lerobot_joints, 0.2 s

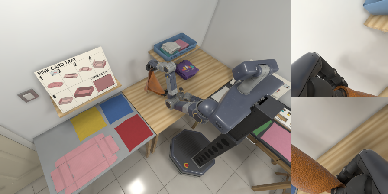R joints -91 18 66 80 -23 -16 92, 526 125 96, 43 85 -31, 87 -48 -11, 0, tips 14 36 125, 20 50 125, 4 50 127, -12 47 122, -28 49 109. L joints 0 58 -1 97 -4 -96 -13, 615 216 394, 37 19 -91, -93 14 -35, 0, tips 15 -38 125, 21 -51 126, 4 -50 125, -13 -47 122, -27 -49 110. Torso joints 584. Base. Camera -64 766 1225, 47 -35 -81, -57 -82 2
{"right_j1.pos": -90.6, "right_j2.pos": 17.5, "right_j3.pos": 66.1, "right_j4.pos": 80.0, "right_j5.pos": -23.2, "right_j6.pos": -16.0, "right_j7.pos": 91.6, "right_grip.pos": 0, "right_thumb_x.pos": 14.3, "right_thumb_y.pos": 36.5, "right_thumb_z.pos": 125.4, "right_index_x.pos": 19.8, "right_index_y.pos": 49.9, "right_index_z.pos": 125.4, "right_middle_x.pos": 4.2, "right_middle_y.pos": 50.2, "right_middle_z.pos": 127.2, "right_ring_x.pos": -12.5, "right_ring_y.pos": 47.1, "right_ring_z.pos": 121.8, "right_little_x.pos": -27.9, "right_little_y.pos": 49.2, "right_little_z.pos": 109.3, "left_j1.pos": -0.1, "left_j2.pos": 57.5, "left_j3.pos": -0.8, "left_j4.pos": 97.5, "left_j5.pos": -4.2, "left_j6.pos": -95.9, "left_j7.pos": -12.9, "left_grip.pos": 0, "left_thumb_x.pos": 14.7, "left_thumb_y.pos": -37.5, "left_thumb_z.pos": 125.1, "left_index_x.pos": 21.4, "left_index_y.pos": -50.9, "left_index_z.pos": 125.8, "left_middle_x.pos": 4.0, "left_middle_y.pos": -49.5, "left_middle_z.pos": 125.5, "left_ring_x.pos": -12.9, "left_ring_y.pos": -47.2, "left_ring_z.pos": 121.8, "left_little_x.pos": -27.2, "left_little_y.pos": -49.4, "left_little_z.pos": 109.6, "t1.pos": 583.6, "forward.pos": 0.0, "left.pos": 0.0, "turn_left.pos": 0.0}

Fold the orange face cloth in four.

{"right_j1.pos": -90.2, "right_j2.pos": 11.0, "right_j3.pos": 60.5, "right_j4.pos": 86.5, "right_j5.pos": -13.5, "right_j6.pos": -22.6, "right_j7.pos": 90.1, "right_grip.pos": 0, "right_thumb_x.pos": 16.6, "right_thumb_y.pos": 59.1, "right_thumb_z.pos": 117.5, "right_index_x.pos": 19.4, "right_index_y.pos": 39.0, "right_index_z.pos": 121.9, "right_middle_x.pos": 4.7, "right_middle_y.pos": 42.5, "right_middle_z.pos": 123.2, "right_ring_x.pos": -12.5, "right_ring_y.pos": 47.3, "right_ring_z.pos": 121.8, "right_little_x.pos": -27.8, "right_little_y.pos": 49.9, "right_little_z.pos": 109.3, "left_j1.pos": 0.4, "left_j2.pos": 56.6, "left_j3.pos": 2.1, "left_j4.pos": 96.1, "left_j5.pos": -2.0, "left_j6.pos": -93.1, "left_j7.pos": -11.1, "left_grip.pos": 0, "left_thumb_x.pos": 16.7, "left_thumb_y.pos": -58.5, "left_thumb_z.pos": 117.3, "left_index_x.pos": 19.8, "left_index_y.pos": -38.4, "left_index_z.pos": 120.9, "left_middle_x.pos": 4.4, "left_middle_y.pos": -44.7, "left_middle_z.pos": 123.0, "left_ring_x.pos": -12.9, "left_ring_y.pos": -47.1, "left_ring_z.pos": 121.8, "left_little_x.pos": -27.1, "left_little_y.pos": -49.4, "left_little_z.pos": 109.6, "t1.pos": 583.6, "forward.pos": -0.1, "left.pos": 0.3, "turn_left.pos": 0.0}
